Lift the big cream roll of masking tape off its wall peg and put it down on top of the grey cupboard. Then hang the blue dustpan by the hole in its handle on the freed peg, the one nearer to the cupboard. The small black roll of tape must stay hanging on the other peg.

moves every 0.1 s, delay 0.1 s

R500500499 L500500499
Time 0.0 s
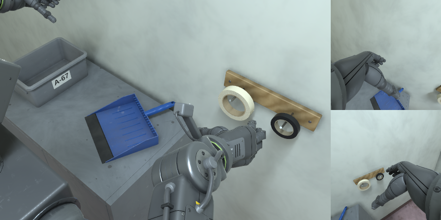C547 R527618347494561579600497509081t513490603i518589604m503590605r489590602l476588586e491600237 L429613443577563510512501401081t513510603i518411604m503411605r489410602l476412586e326608404

R500502499 L500502499
R500508499e500508500 L500508499e500508500
R499516499e500517500 L499516499e500517500
R499525500e500524500 L499525499e500525501
R499530500e500526500 L499529500e499529502
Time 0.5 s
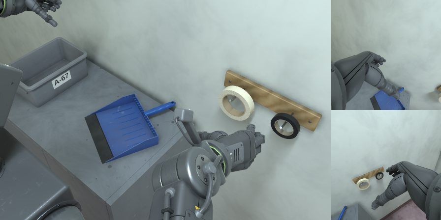C547 R527622347494561579600497509081t513490603i518589604m503590605r489590602l476588586e491602237 L429617443577563510512501401081t513510603i518411604m503411605r489410602l476412586e326610404

R500530500e500526500 L500530500e499529502
R500527499e500526500 L500527500e500527500
R500526499e500526500 L500526499e500526500
R500525499e500526500 L500524499e500525499
R499525499e500526500 L499525499e500526500
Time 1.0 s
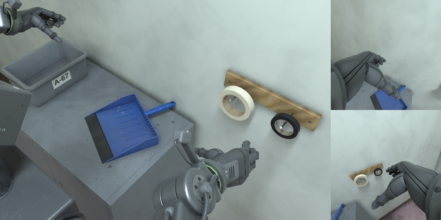C547 R527635347494561579600497509081t513490603i518589604m503590605r489590602l476588586e491613237 L429629443577563510512501401081t513510603i518411604m503411605r489410602l476412586e326623404

R499524499e500526500 L499524499e500525499
R500520499e500525500 L499520499e501522498
R500512500e500518501 L500512499e501514498
Re500509501 Le501506499
hold
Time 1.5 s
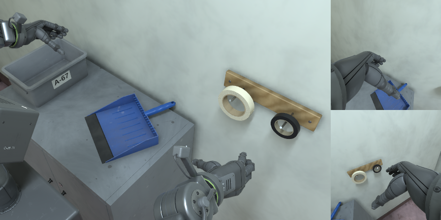C547 R527643347494561579600497509081t513490603i518589604m503590605r489590602l476588586e491624237 L429638443577563510512500401081t513510603i518411604m503411605r489410602l476412586e326633404

hold
hold
L500505504503501500500t500496501i500504501m500504500r500505500l500503502
L500511510506502500500i500505501m500505500
L502523520512503501500i500506501m500505500r500505500l500503502
L505533528518505501500t500496500i500503500m500501500r500504500l500503502
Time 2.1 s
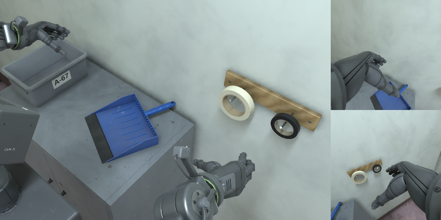C547 R527643347494561579600497509081t513490603i518589604m503590605r489590602l476588586e491625237 L429640445577562512511505401079t513507604i518416605m503414605r490415602l476415587e326635405

L512542532525506502500t500488502i500505501m500502500e501544524
L520546531529508502500t500498500i500501500m500502500e506542524
L529548525531509502500t500492501i500504500m500503500e515548529
L537548518532510502500t500483500i500509500m500506500
L546545510532509502500t500503499i500498499m500501500
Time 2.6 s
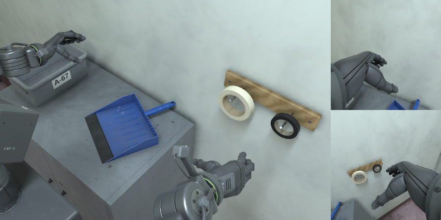C547 R527643347494561579600497509081t513490603i518589604m503590605r489590602l476588586e491624237 L436658459578557526500542409066t513498605i518421606m503418605r490418602l476417589e328653415

L551541503531509502500
L555536496529508502500
L557532490527507502500i500498500
L559527484525506501500
L559524480524506501500e556557501
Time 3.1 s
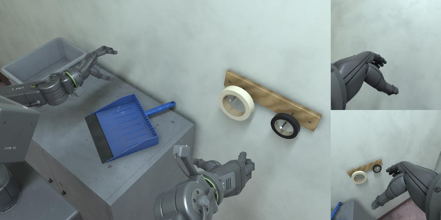C547 R527643348494561579600497509081t513490603i518589604m503590605r489590602l476588586e491624237 L460674460580545539488577437071t513502604i518418605m503419605r490418602l476417589e346689427

L559522477522506501500e555547497
L559520475521506501500e554540494
L558518473519506501500e554535491
L558517472518506501500e553531488
L557517471517506501500e553526486
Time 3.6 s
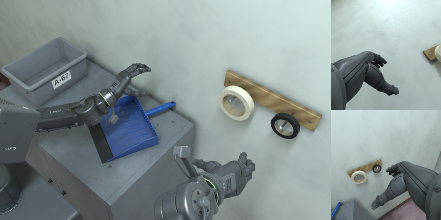C547 R527643347494561579600497509081t513490603i518589604m503590605r489590602l476588586e491624237 L486683450583533545482592466072t513503604i518419605m503418605r490418602l476417589e370710426

L557516471516505501500e552522484
L556515471516505501500e552517483
L556514470515505501500e551514482
L556513470514505501500e551509481
L556513469514504501500e551504481
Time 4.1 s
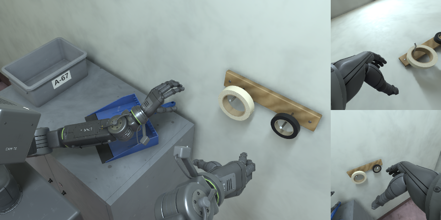C547 R528644347494561579600497509081t513490603i518589604m503590605r489590602l476588586e491624237 L512689437586523545479597491072t513503604i518419605m503418605r490418602l476417589e393720418

L555513469513504501500e550497484
L554512469513504501500
L551511471512504501500
L546510474511503501500
L535508481508502501500
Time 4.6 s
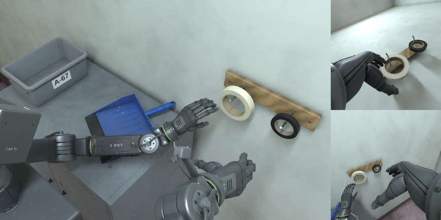C547 R528644347494561579600497509081t513490603i518589604m503590605r489590602l476588586e491624237 L536695423589515544478597512072t513503604i518419605m503418605r490418602l476417589e415718411

L523505488505502501500
L511502494
hold
L499500500500500500500
hold
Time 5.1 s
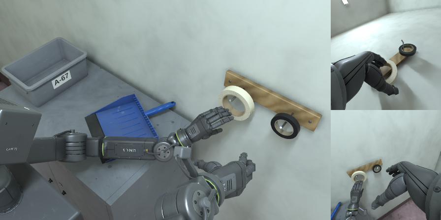C547 R528644347494561579600497509081t513490603i518589604m503590605r489590602l476588586e491624237 L545696418589513543478596519072t513503604i518419605m503418605r490418602l476417589e425714409

hold
hold
hold
L497498501
hold
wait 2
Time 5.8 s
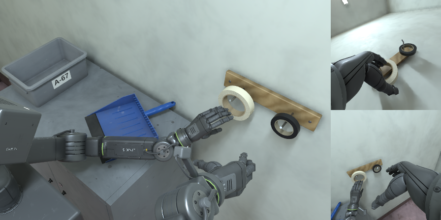C547 R528644347494561579600497509081t513490603i518589604m503590605r489590602l476588586e491625237 L545696418589513543477596519072t513503604i518419605m503418605r490418602l476417589e425714409

L498499500
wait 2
L501499503t500494500i500505500m500505500r500505500l500502501
L505499508
L510498513t500494500i500505500m500505500r500505500l500503501
L512498516t500494500i500505500m500505500r500505500l501504502
L513498517t500494500i500506500m500505500r500505500
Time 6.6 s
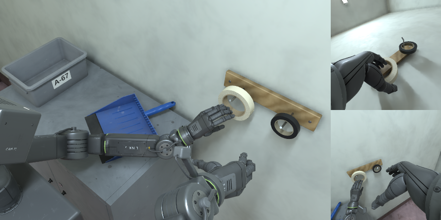C547 R528644347494561579600497509081t513490603i518589604m503590605r489590602l476588586e491624237 L547696421589512543478596519060t513496604i518424605m503424605r490423602l476420590e427712410

L511499515t500495500i500505500m500505500r500505500l500505502
L508499511t500495500i500505500m500505500r500505500l500508501
L504499507t500495500i500505500m500505500r500505500
L501499503t500495500i500505500m500505500r500505500
Li500505500m500505500r500505500l500504500
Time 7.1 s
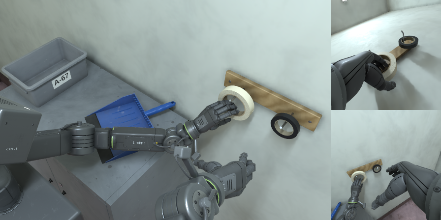C547 R528644347494561579600497509081t513490603i518589604m503590605r489590602l476588586e491625237 L552696427589512543478596519044t513488604i518432605m503432605r490431602l477430592e432705411

Lt500496500i500505500m500505500r500505500l500505500
Li500505500m500505500r500505500l500505500
Lt500496500i500505500m500505500r500505500l500504500
Lt500496500i500505500m500505500r500505500l500505500
Lt500496500i500505500m500505500r500505500l500505500
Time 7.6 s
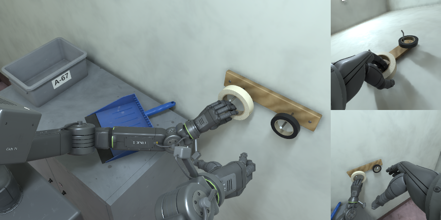C547 R528644347494561579600497509081t513490603i518589604m503590605r489590602l476588586e491625237 L552696427589513543477596519031t513483604i518440605m504439605r490439602l477436592e433705411

Lt500496500i500505500m500505500r500505500l500505500
Lt500496500i500499500m500505500r500505500l500505500
Lt500496500i500499500m500505500r500505500l500505500
Lt500496500m500505500r500505500l500505500
Lt500496500m500505500r500505500l500501500
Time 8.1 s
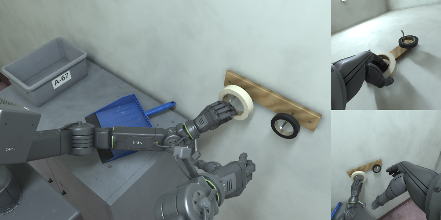C547 R528644347494561579600497509081t513490603i518589604m503590605r489590602l476588586e491624237 L552696427589513543477596519021t513477604i517441606m504447605r490447602l477443592e433705410

Lt500496500m500505500r500505500l499499500
Lt500496500m500500499r500505500
Lt499499500i500501500m500502499r500501500l499500500
Lt500492497i500506498m500504498r500503499l500501500
Lt501483494i500510498m500507498r500504498l500502500
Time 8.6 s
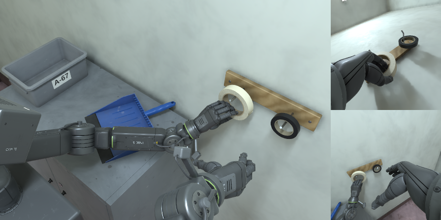C547 R528644347494561579600497509081t513490603i518589604m503590605r489590602l476588586e491624237 L552696427589512543477596519017t513474605i517442606m503449606r489449603l477443592e433705411

Lt502477491i500513497m500508497r501506498
Lt502479492i500511497l500502500
Lt502478491i500512496m501508496l500502500
L498498500
L497495498m501508497r500505498l500503499
L493492493
L487488486499500499500
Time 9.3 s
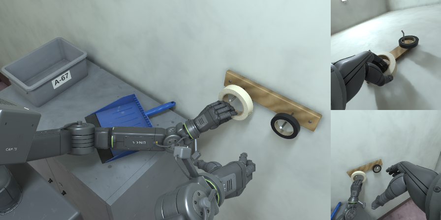C547 R528644347494561579600497509081t513490603i518589604m503590605r489590602l476588586e491624237 L552696427589513543477595519012t515473604i518444605m504451605r490451603l478445592e432705411

L478488477
L470490473499500500500t499478491i499511497l499500500
L462494479496499501500
L456498492492497502500
L451502510487495503500
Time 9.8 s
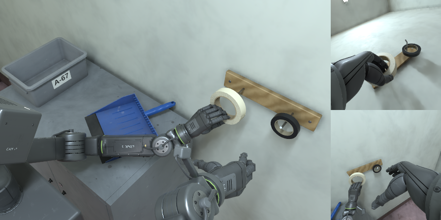C547 R528644347494561579600497509081t513490603i518589604m503590605r489590602l476588586e491625237 L543692418589514543477596517012t515472604i517444605m504451605r489452602l477446591e423716409

L447507526484493505500t498480491r501506498l501503500e456520504
L443513538481492506500t502482492r501508497l499503500e451510516
L436518547479491507500l496502500e446503523
R491497507 L512488490506504496500i500513496m500511495r500508497l497502500e520497492
Lt498482492i501514496r500502499l499501500e542495483
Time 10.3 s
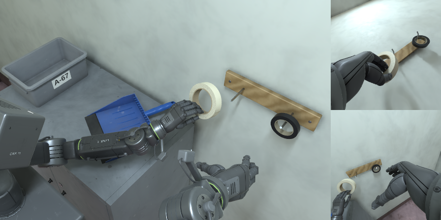C547 R528644347494561579599497510081t513490603i518589604m503590605r489590602l476588586e491624237 L521695428583531546468595493011t516468603i517442606m504448607r489447604l478441592e403723412

R506501492 Lt496480491i501514496m500507497r500499500l500501500
L516497485i500513496l500501500
L502499496
L494498501t497481491m500507497
L490498501
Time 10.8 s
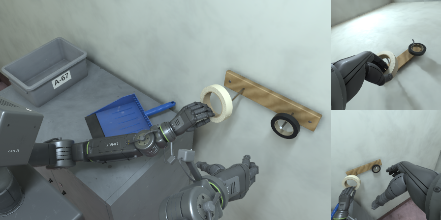C547 R529644346494561579600497509081t513490603i518589604m503590605r489590602l476588586e491625236 L532691419587522544472596506011t515469603i517443605m503448607r489445603l477442592e414722408

R497499501 L488498497t497480491i501512497r500501500l500502500
L484498494499499500500
L477497497498499500500
L468496504497498501500t496480490l500503500
L461496515495497502500e466496519
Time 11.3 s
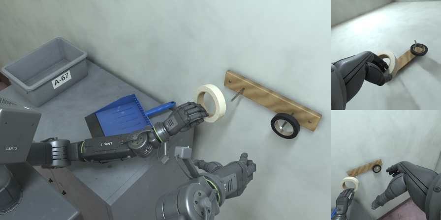C547 R528644347494561579600497509081t513490603i518589604m503590605r489590602l476588586e491625237 L527690419587523544473596505011t515469603i517443606m503447607r489445604l477442592e410723409

L456497524493496504500m500506498e461492524
L454499531491495505500e459488525
L454500534490494505500e458486523
L455501537489493506500
L455503538488493506500
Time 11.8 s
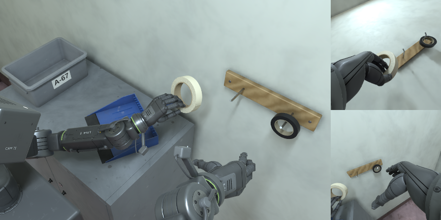C547 R528644347494561579600497509081t513490603i518589604m503590605r489590602l476588586e491625237 L508690429583533546467594492011t514469603i517442606m503447607r489445604l478442592e393720418

L456505539487492507500
L457506539487492507500
L458508538486491508500e463475515
L459510538484490509500t496480490m501506498l498503499
L460512538483490510500
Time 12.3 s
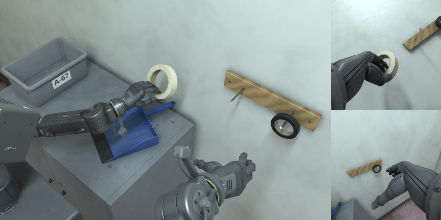C547 R528644347494561579600497509081t513490603i518589604m503590605r489590602l476588586e491624237 L490693446573550547460587471011t514468603i517442606m503447607r489445604l478442592e375712425

L461513538483489510500
L462514538482489510500
L462515538482489510500
L462515537482489510500e479473507
L463516537482489510500e481474506
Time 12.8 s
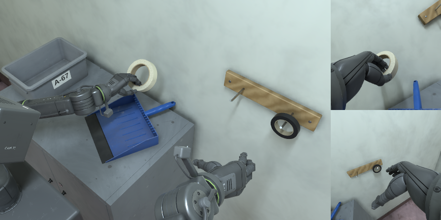C547 R528644347494561579600497509081t513490603i518589604m503590605r489590602l476588586e491624237 L473700463557572540455568443011t514468603i517442606m503447607r489445604l478442591e362700429

L463517536482489510500
L464518535482489510500
L465521533482489510500
L466523532482489511500
L467524531482489511500
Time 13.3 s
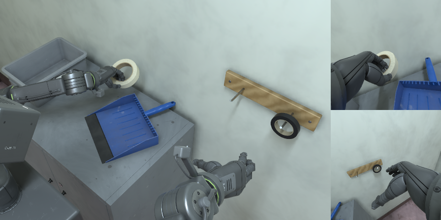C547 R528643347494561579600497509081t513490603i518589604m503590605r489590602l476588586e491624237 L456709479539588526458542420011t514468603i517442606m503447607r489445604l478442591e356691431

L468524531482489510500i500513496r501501500l497503500
L469525529483489510500
L472526527484490509500
L477529523487492508500m501509497r500507498l501502500
L483531519490494506500
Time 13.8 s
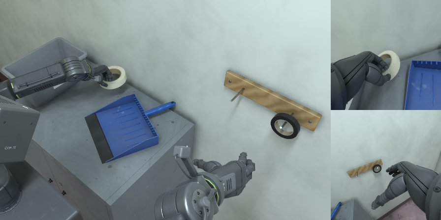C547 R527643347494561579600497509081t513490603i518589604m503590605r489590602l476588586e491624237 L442721492522597505467512406011t511467602i517443606m503445608r490441605l475444592e357689433

L488532513493495505500
L493529508496497503500
L496524503498498502500
L498517501
L499510499
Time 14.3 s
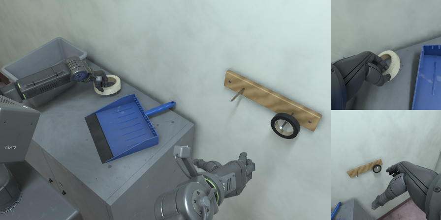C547 R528644347494561579600497509081t513490603i518589604m503590605r489590602l476588586e491624237 L437735498516599495473499404011t511467602i517443606m504445608r489441605l477446592e362692433

Lt500481491m500508497l500501500
hold
hold
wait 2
Lt501480491l500501500
L501498499
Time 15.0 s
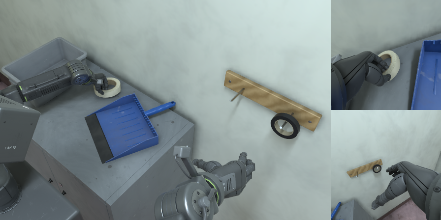C547 R527643347494561579600497509081t513490603i518589604m503590605r489590602l476588586e491624237 L437737497515599495474499404011t511467602i517443606m504445608r489441605l477447591e362693433

L501498498
hold
hold
hold
hold
L500501499502500501500e500498501
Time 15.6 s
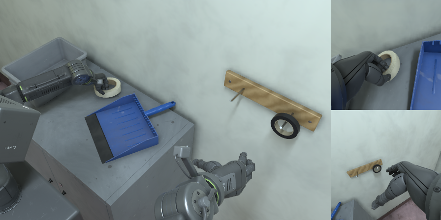C547 R527643347494561579600497509081t513490603i518589604m503590605r489590602l476588586e491624237 L437737497515599495474499404011t512467602i517443606m504445608r489441605l477447591e362693433

L500503498504500501500
L500504498506500502500
L500505497507500503500
L501506497507500503500
L501506497507500503500
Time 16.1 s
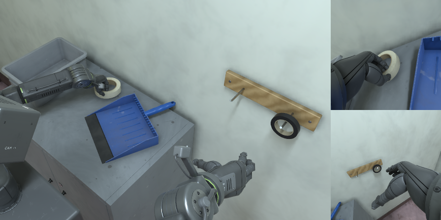C547 R527643347494561579600497509081t513490603i518589604m503590605r489590602l476588586e491625237 L437739497512599502474505404011t512467602i517443606m504445608r489441605l477447591e362693433

L501505497506500502500
L500505498
L499506498503500501500t502480490r500506498
L499506499
L500499499500500500500
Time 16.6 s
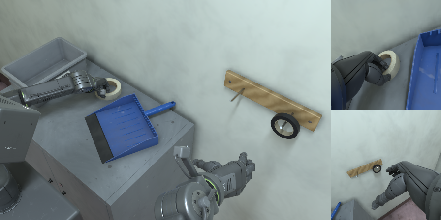C547 R527643347494561579600497509081t513490603i518589604m503590605r489590602l476588586e491624237 L438742497510599509474511404010t512467602i517442606m504445608r489441605l477447591e362695432

hold
hold
hold
Li500514496r500505499
hold
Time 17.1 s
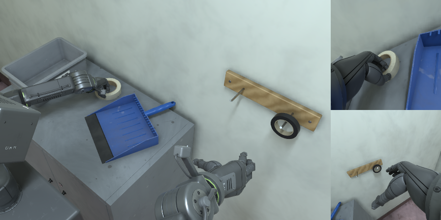C547 R528644347494561579600497509081t513490603i518589604m503590605r489590602l476588586e491624237 L438741497510599508474510404010t513467602i517442606m504445608r489442604l477447591e362695432

L499499499t500483492i500512496m500507497r500504499
Lt500493497i500505499m500503499r500502500
L499499499t500501500i500499500m500499500r500500499
Lt500501500i500499500m500499500r500499500l500499500
Lt500501500i500498500m500498500r500498500l500497500
Lt500502500i500498500m500498500r500497500l500496500
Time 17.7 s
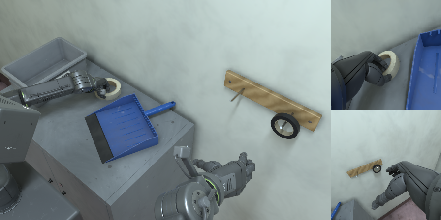C547 R528644347494561579600497509081t513490603i518589604m503590605r489590602l476588586e491624237 L438741497510599508474510404014t513469602i517440606m504444608r489440604l477447591e362695432

Lt500505500i500496499m500496499r500495499l500494500
Lt500514502i500492500m500490498r501493498l500489500
Lt500517502i500490500m500488498r501492498l500487500
Lt500514502i500494500m500492498r500495499
Lt500509501i500499500r500498500
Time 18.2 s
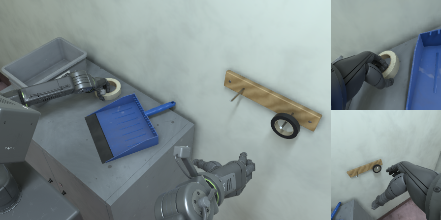C547 R528643347494561579600497509081t513490603i518589604m503590605r489590602l476588586e491624237 L438741497510599508474510404039t513483604i517430606m504433606r490431602l477433592e362695432

Li500502499
Li500502500r500501500
Lm500501500
hold
L499498499
L499496499
L500490499
L501483499
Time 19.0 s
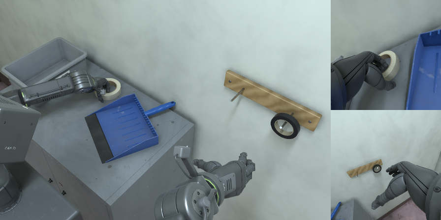C547 R528643347494561579600497509081t513490603i518589604m503590605r489590602l476588586e491624237 L438741497510599508474510404045t513489605i517432605m504432605r489431602l477430592e361695432

L507474497497497498500
L515468494493494496500
L526464490487490494500
L535464487482487492500e535493512
L543468485478484490500e540485514
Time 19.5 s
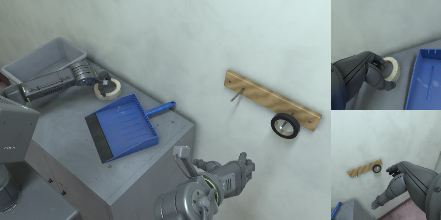C547 R527643347494561579600497509081t513490603i518589604m503590605r489590602l476588586e491624237 L442731495514599502480504402045t513489605i517432605m504432605r489431602l477430592e365693434

L547474483477482489500e543478515
L550483482475480488500e542476512
L551490481474479488500e542478508
L551497481474479487500e543480506
L551502481474479487500e542483503
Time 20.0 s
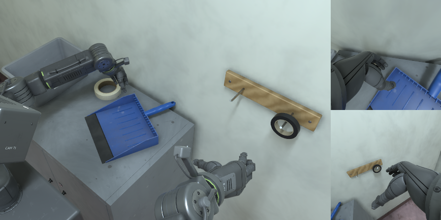C547 R528644347494561579600497509081t513490603i518589604m503590605r489590602l476588586e491624237 L463721487533590473505470405045t513489605i517432605m504432605r489431602l477430592e383685440

L549509482475480487500e540487500
L546514483476481488500e539493497
L537515486481484491500e532500494
L527512489486489493500e524504494
L515507493492493496500
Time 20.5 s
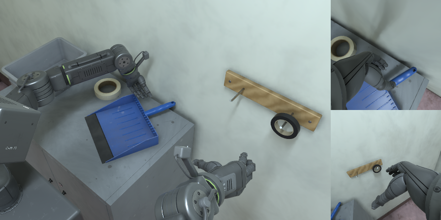C547 R528644347494561579600497509081t513490603i518589604m503590605r489590602l476588586e491624236 L485724479558569457522436427045t513489605i517432605m504432605r489431602l477430592e400680439

L506503496497497498500
hold
hold
hold
hold
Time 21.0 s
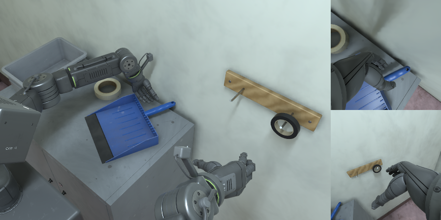C547 R528643347494561579600497509081t513490603i518589604m503590605r489590602l476588586e491625236 L490726477563564456523430433045t513489605i517432605m504432605r489431602l477430592e403681438

L501503498
L504507497
L509512495500500499500
L512515493
L512514492
L511513491
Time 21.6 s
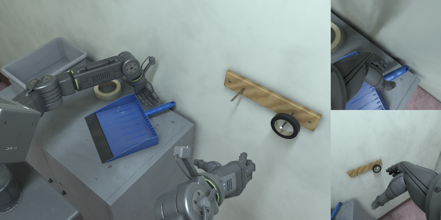C547 R528644347494561579600497509081t513490603i518589604m503590605r489590602l476588586e491625236 L492730476563563455523430433045t513489605i517432605m504432605r489431602l477430592e406683437

L510511491
L510511491
L510510492
L510510492
L508508493
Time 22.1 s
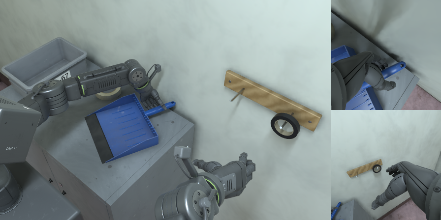C547 R528644347494561579600497509081t513490603i518589604m503590605r489590602l476588586e491625236 L498735472563563455523430433045t513489605i517432605m504432605r489431602l477430592e410685435

L505506495
L503503496
hold
hold
hold
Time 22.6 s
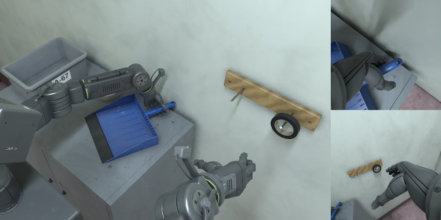C547 R528644347494561579600497509081t513490603i518589604m503590605r489590602l476588586e491625236 L500738470563563456523430433045t513489605i517432605m504432605r489431602l477430592e413686434

hold
hold
L498499500
hold
hold
L498499499499500500500
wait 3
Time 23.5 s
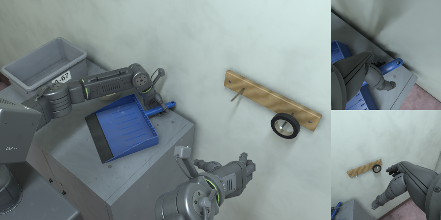C547 R528644347494561579600497509081t513490603i518589604m503590605r489590602l476588586e491625236 L500738470563563455523429433045t513489605i517432605m504432605r489431602l477430592e413686434

Li501512500m500511500r500513500l499513500
Li502510501m499512500r499513499l499516500
Li501517497m500516495r500516496l500516499
Li500517495m501516493r501516494l502514497
Li499516494m501515492r501515493l503514496
